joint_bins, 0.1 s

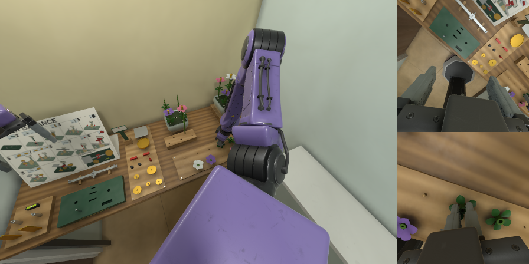R joints 145 50 -42 117 4 -2 -62, 253 -519 26, 9 0 -100, -4 -100 0, 13. L joints 141 -7 29 62 16 -96 58, 565 38 405, 0 0 -100, 0 -100 0, 94. Torso joints 830. Base. Head -55 52. Camera 93 -61 730, 35 -50 -79, -82 -57 0

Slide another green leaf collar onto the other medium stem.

134 124 124 132 129 126 129 21 128 128 128 128 128 128 128 255 128 128 128 128 128 128
